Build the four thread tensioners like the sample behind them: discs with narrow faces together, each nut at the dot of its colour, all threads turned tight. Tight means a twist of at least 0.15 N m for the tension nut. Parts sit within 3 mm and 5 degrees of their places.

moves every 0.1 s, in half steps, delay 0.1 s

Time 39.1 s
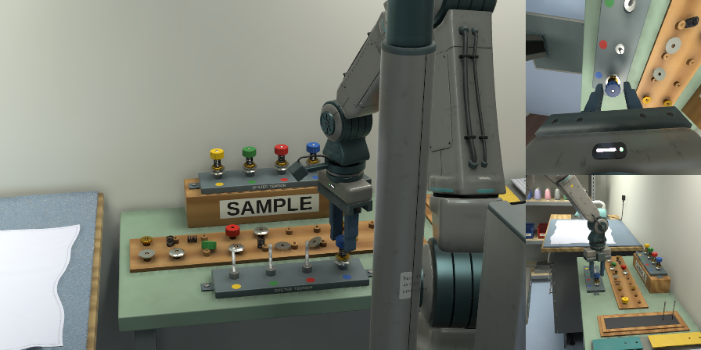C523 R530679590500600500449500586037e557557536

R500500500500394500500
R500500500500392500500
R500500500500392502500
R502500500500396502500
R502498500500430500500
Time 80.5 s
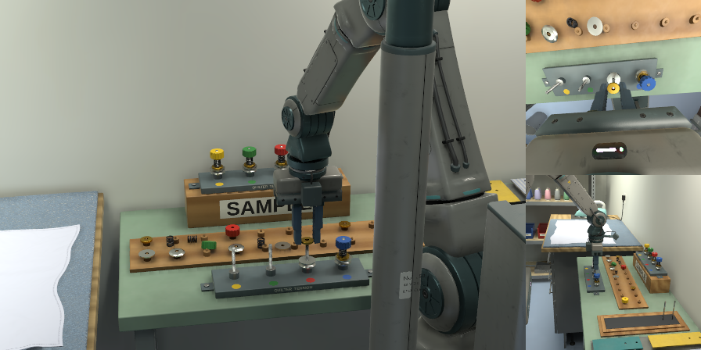C523 R514677588500600500599500513022e541557531

R500528500
R500530500
R502528500
R502520500
R500512500
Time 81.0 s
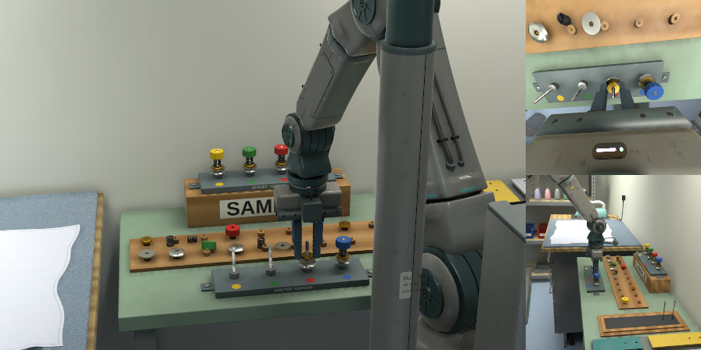C523 R514685588500600500599500513022e539560535

hold
hold
R500500500
hold
R500500500500500500510
R500500500500500500509
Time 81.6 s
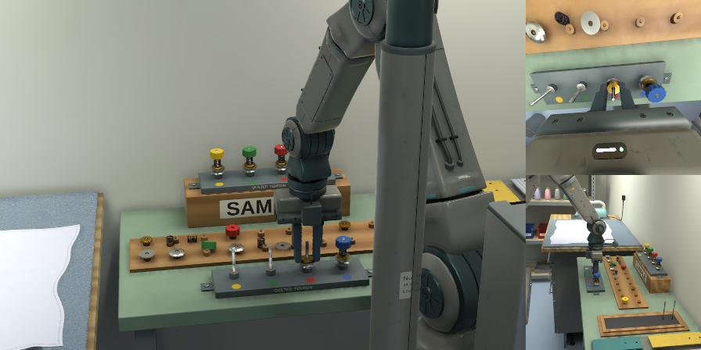C523 R514686588500600500599500513022e538560536

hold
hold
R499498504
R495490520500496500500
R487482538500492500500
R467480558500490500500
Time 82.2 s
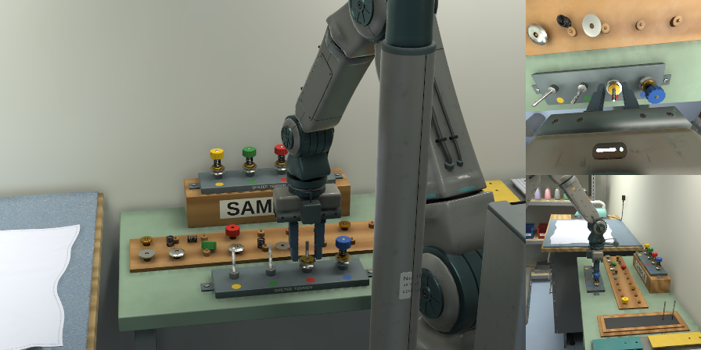C523 R513685590500600500599500515031e538560537

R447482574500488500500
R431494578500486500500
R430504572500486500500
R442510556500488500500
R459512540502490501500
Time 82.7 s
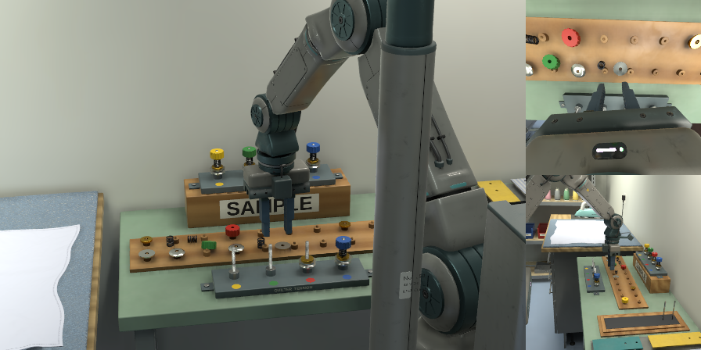C523 R499682608500600499597500526031e532569548

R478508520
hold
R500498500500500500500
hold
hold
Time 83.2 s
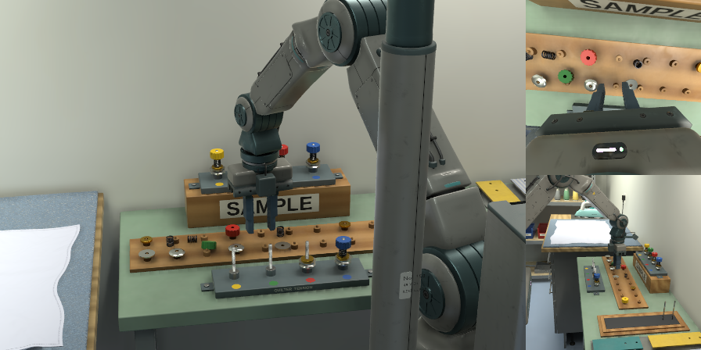C523 R494683613500600500595500530031e529573552

R503500503500508500500
R505500505500518500500
R508500508500528500500
R509500512500534500500
R509500512500534500500
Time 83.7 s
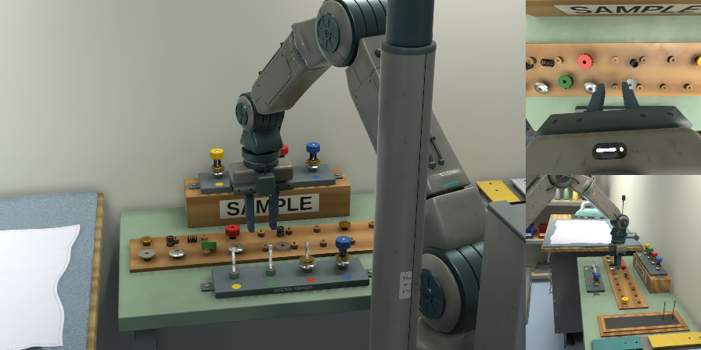C523 R495683615500600500598500518031e528574552

R511500512500534500500
R511500510500534500500
R509500512500536500500
R509500512500536500500
R511498512500534500500
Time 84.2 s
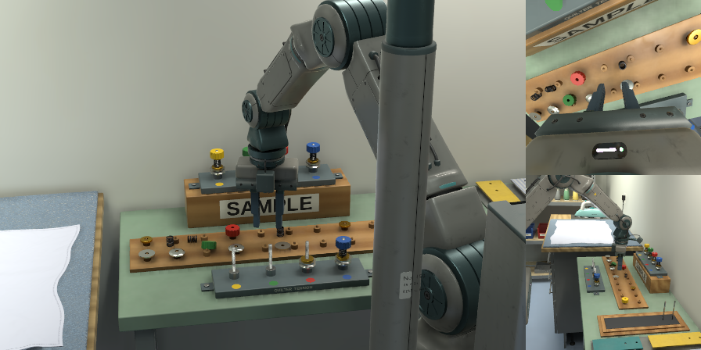C523 R497683618500600500599500485031e527575552

R511500512500534500500
R509500512500534500500
R509500512500534500500
R511500512500536500500
R509502512500536500500
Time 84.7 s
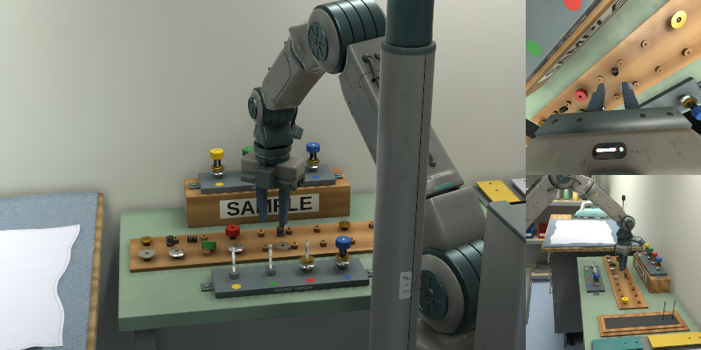C523 R500683621500600500589500454031e525576553

R509502512500534500500
R509502510500534500500
R511504510500534500500
R506506509500528500500
R506504507500522500500
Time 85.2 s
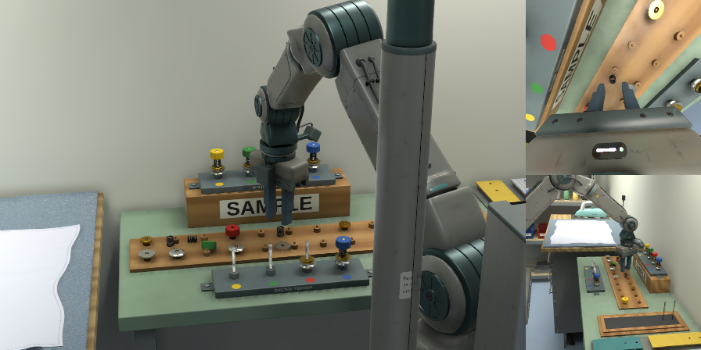C523 R502684624500600500569500427031e523577553

R503502503500512500500
hold
hold
hold
R500510500
R498522500
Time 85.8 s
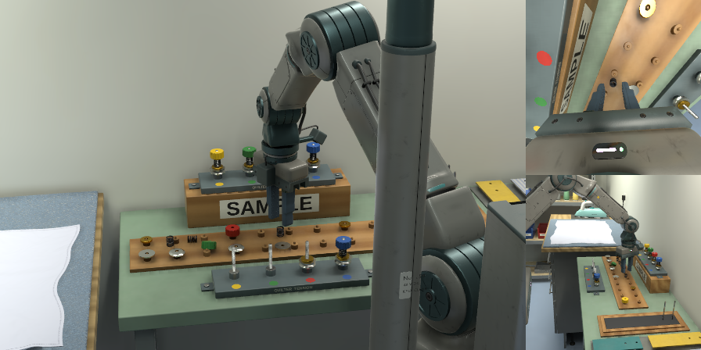C523 R503685625500600500561500421031e523578554

R498530500
R500528500
R500520500
R500512500
hold
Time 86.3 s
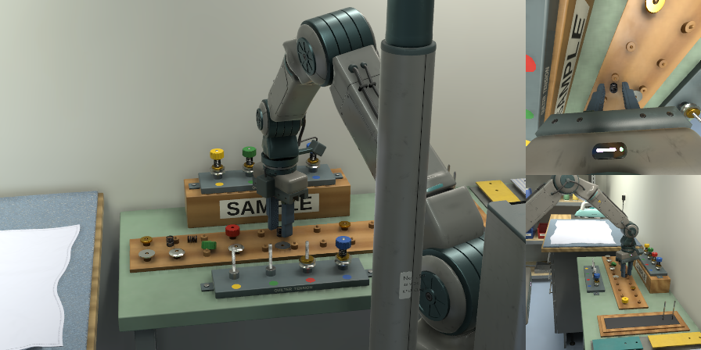C523 R503691625500600500561500421031e521581556

hold
R502500500500500500469
hold
R500500500
hold
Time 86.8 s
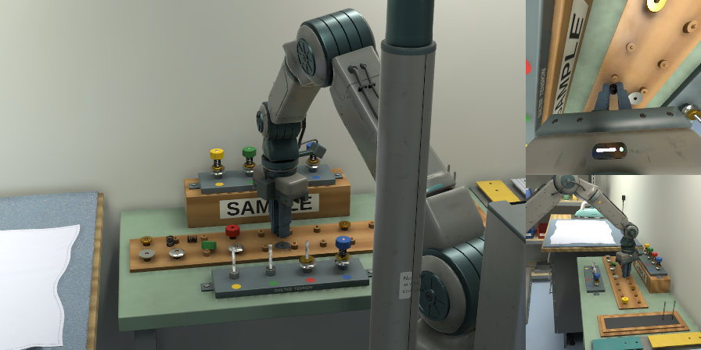C523 R503692625500600500561500421013e521581556

hold
hold
R500484500
R501468498500498500500
R503462489500486500500
R505466480500472500500
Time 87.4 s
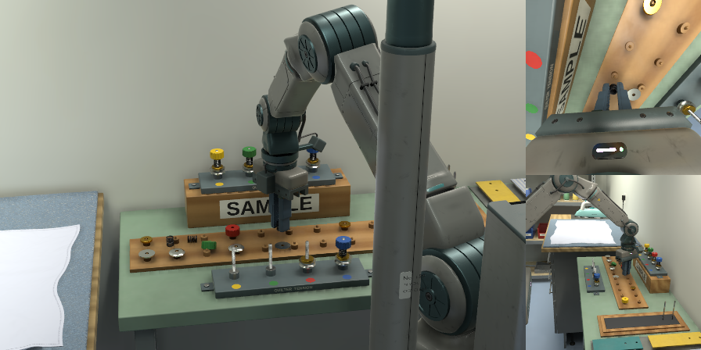C523 R503687625500600500563500422013e522580555

R509468471500466500500
R513468462500464500500
R513470455500464500500
R513474453500464500500
R515478453500464500500
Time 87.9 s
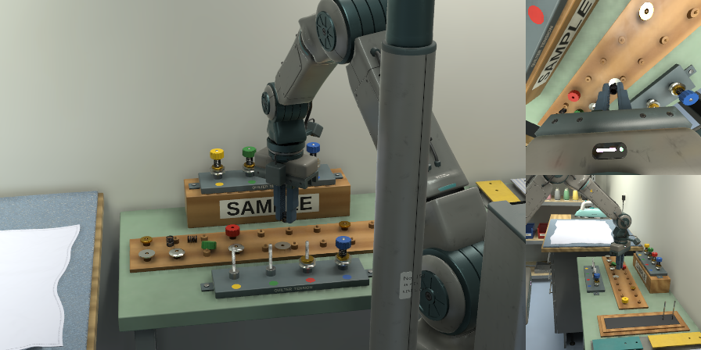C523 R506679615500600500584500446013e528571548

R515480453500462500500
R516484450500464500500
R516488448498464499500
R516490448498464499500
R514492451500464500500
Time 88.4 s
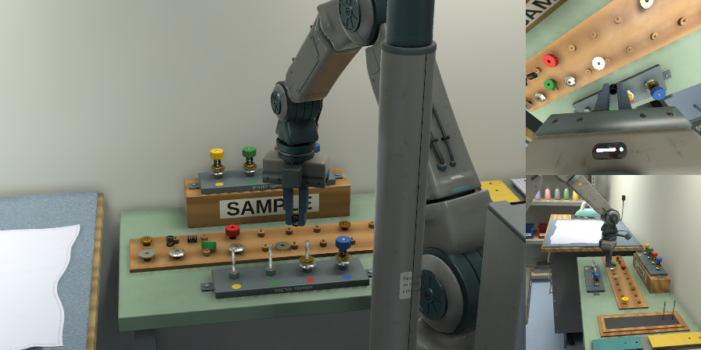C523 R510675601500600500598500478013e535562538

R516494448500464500500
R516496450500464500500
R512498460500470500500
R507500471500478500500
R505502486500488500500
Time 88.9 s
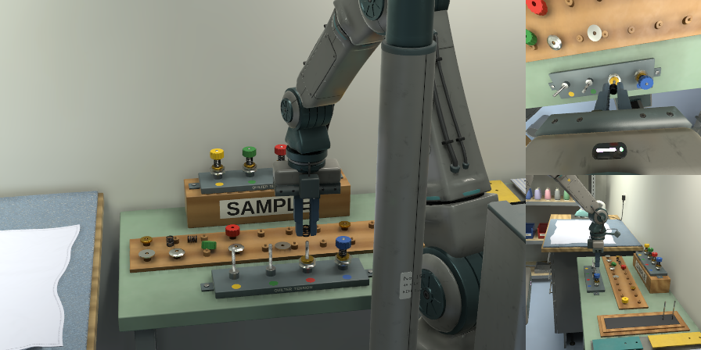C523 R513674589500600500600500510013e540557530

R503502495
hold
hold
R500504500
R500508500
R498514500
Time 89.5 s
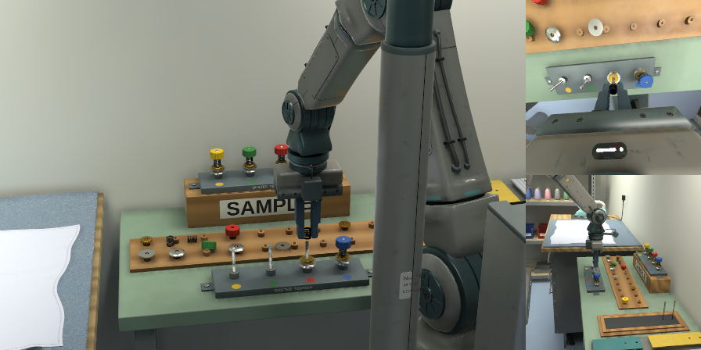C523 R514674588500600500599500513013e541556529

R500520500
R500534500
R500542500
R500532500
R500516500
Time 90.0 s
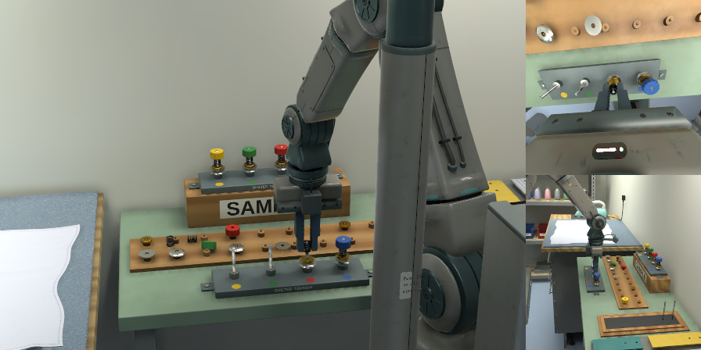C523 R514682588500600500599500513013e539559533

R502506500
hold
hold
hold
R498500500500500500529
hold
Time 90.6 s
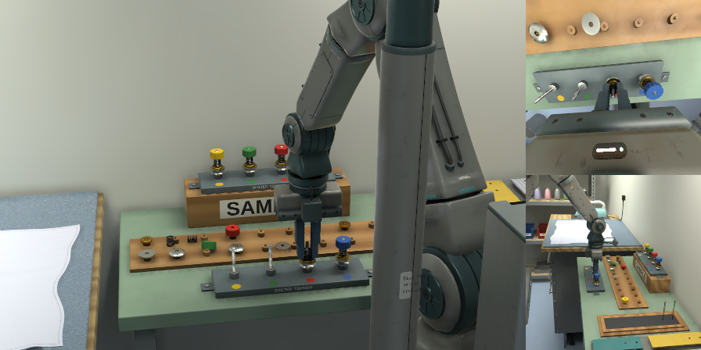C523 R514684588500600500599500513013e538559535

R500500500
hold
R498494509
R492488525
R478486545
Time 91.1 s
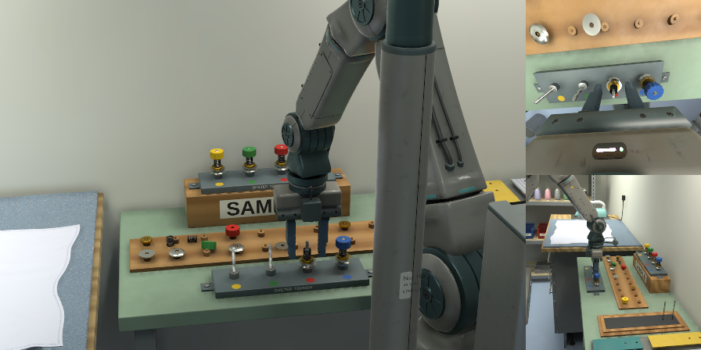C523 R513683589500600500599500513042e538559535

R460486562
R445490568
R436494566
R432500563
R429504560
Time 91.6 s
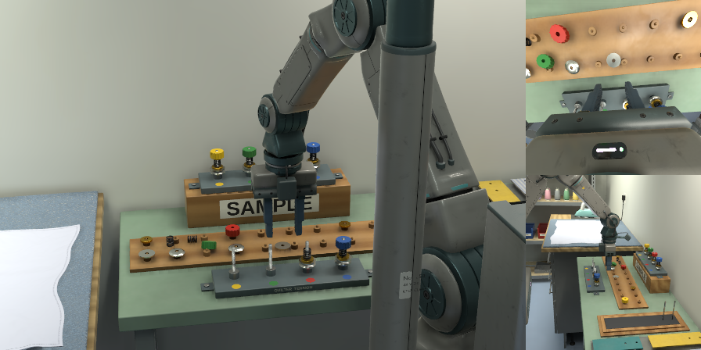C523 R502680604500600500599500513042e532566543

R431510559
R431512559
R439512553
R455510541
R473508525
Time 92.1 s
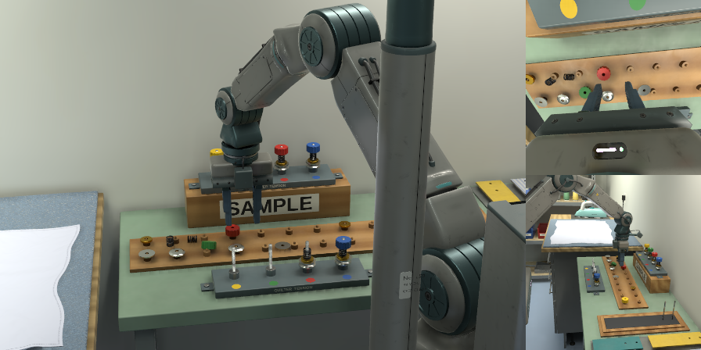C523 R484683620500600500599500513042e522580555

R488504511
hold
hold
R500510498
R500520498
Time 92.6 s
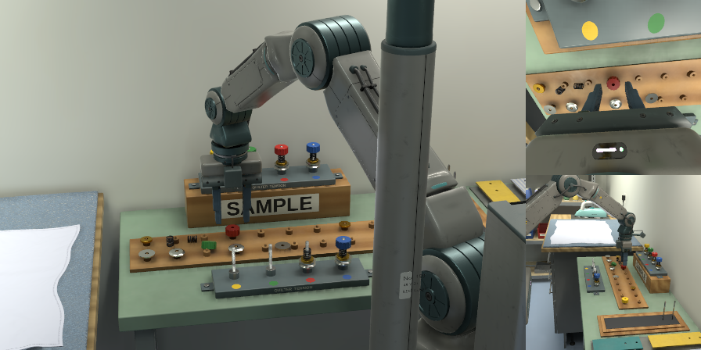C523 R480684624500600500599500513042e519583557

R500526500
R502524500
R502518500
R500510500
hold
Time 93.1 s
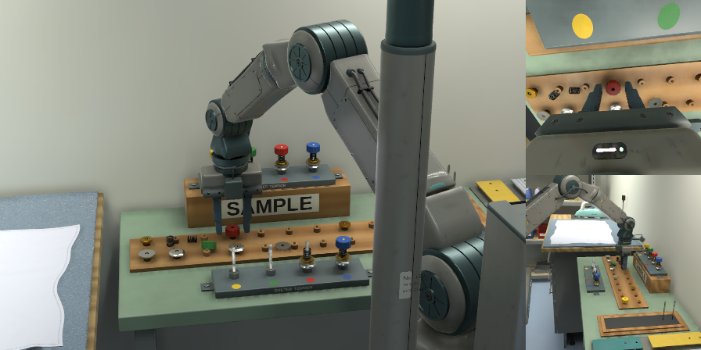C523 R480689623500600500599500513042e518585558

hold
R500500500500500500460
R500500500500500500460
R500500500500500500460
hold
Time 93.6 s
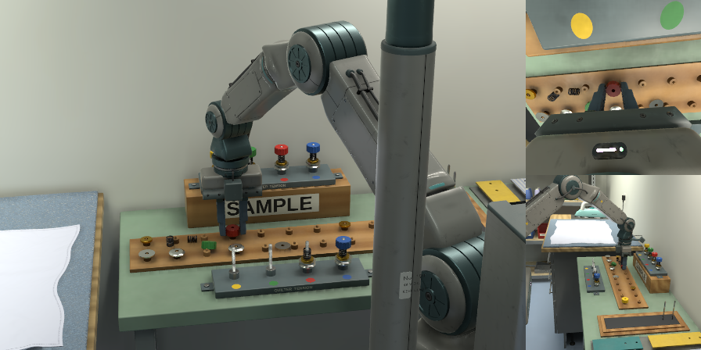C523 R480690623500600500599500513027e518586559

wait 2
R500484500
R503468497
R521456478
R542454456
R559454439
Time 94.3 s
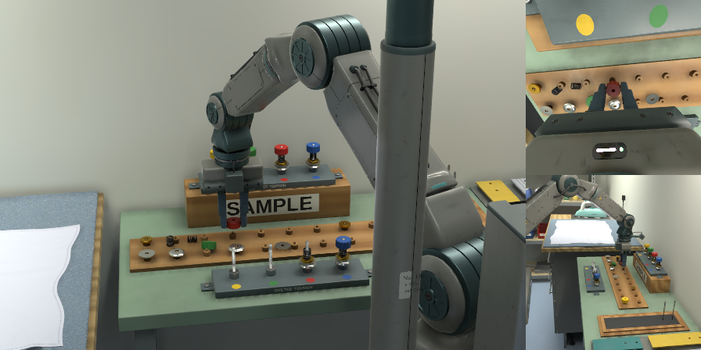C523 R482684622500600500599500513027e520581556

R568462429
R573472423
R577478420
R577486420
R573492423
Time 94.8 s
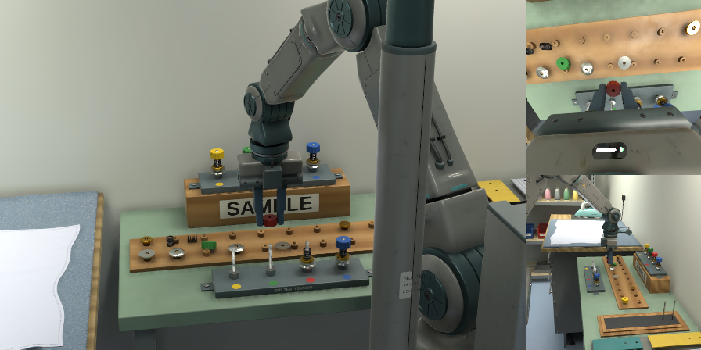C523 R500675602500600501599500513027e533564540

R560496437
R544498456
R523502478
hold
hold
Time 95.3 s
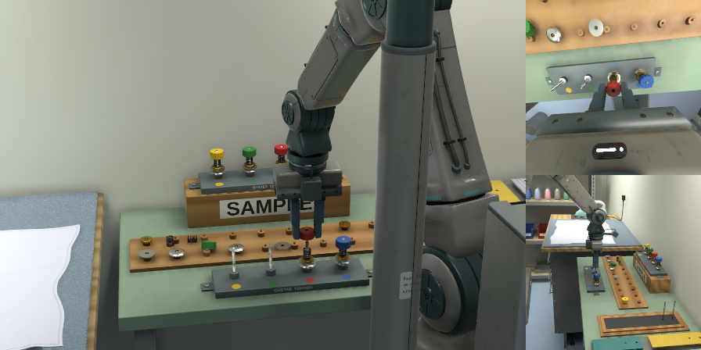C523 R514674588500600500599500513027e541556529

hold
R500504500
R500508500
R500514502
R500518502
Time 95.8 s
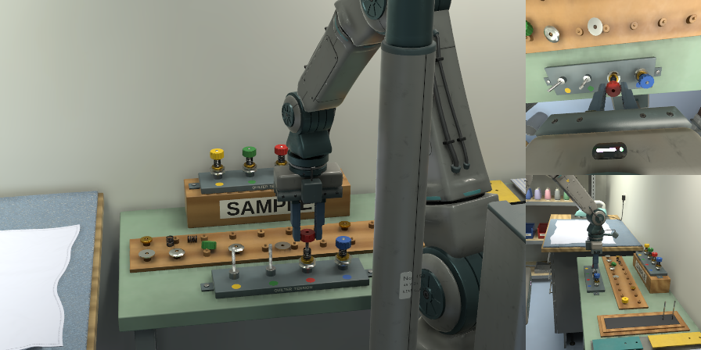C523 R514675588500600500599500513027e541556529

R500518500
R500514500
R500508500
R500504500
hold
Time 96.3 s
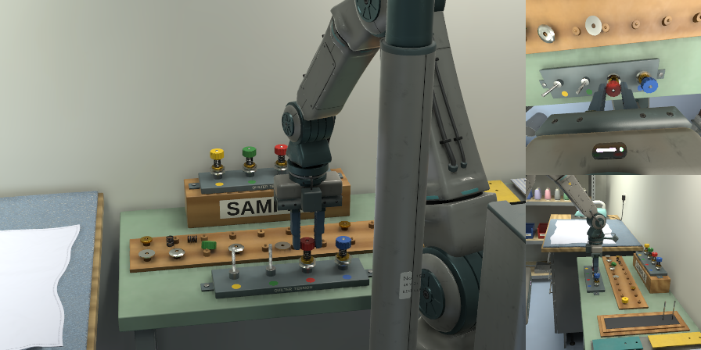C523 R514679588500600500599500513027e540558532

hold
R500500500500542500500
R500502500500586500500
R500502500500602500500
R500502500500602500500
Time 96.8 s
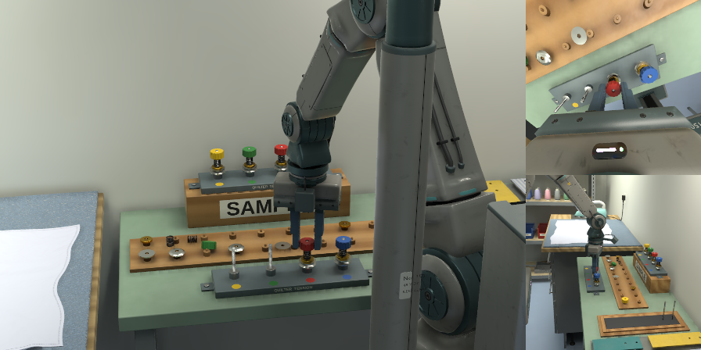C523 R514679588500600500596500472027e538558531

R500502500500604500500
R500502500500604500500
R500502502500604500500
R500502502500604500500
R500502502500604500500
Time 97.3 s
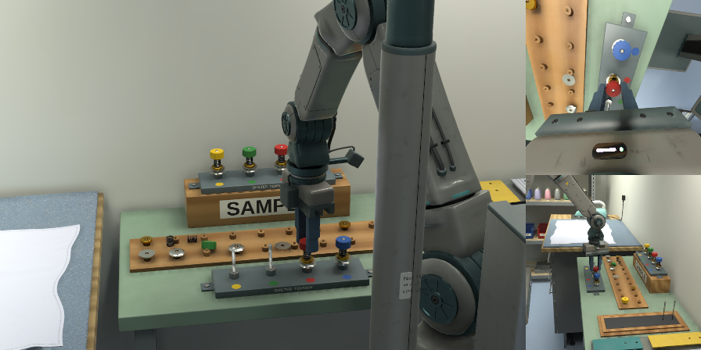C523 R514679588500600500531500405027e532558528

R500502502500602500500
R500502502500602500500
R500502502500604500500
R500502502500604500500
R500502502500596500500
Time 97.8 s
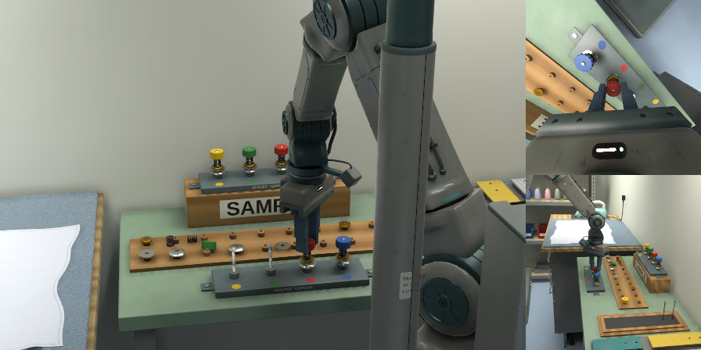C523 R514679588500600500439500421027e525560526

R500502502500560500500
R500502502500522500500
hold
hold
R500500500500500500500
hold
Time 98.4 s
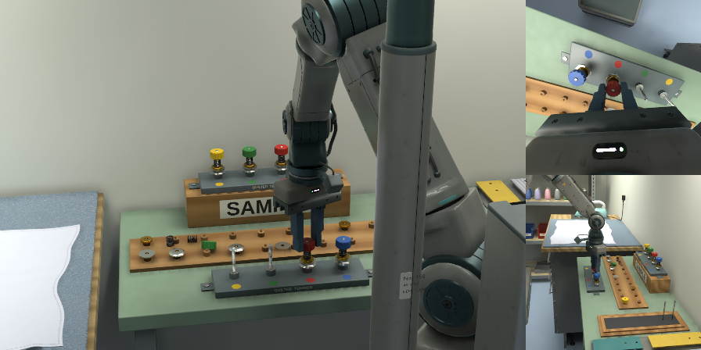C523 R514679588500600500414500448027e522561524

hold
hold
R500500500500500500510
hold
hold
hold
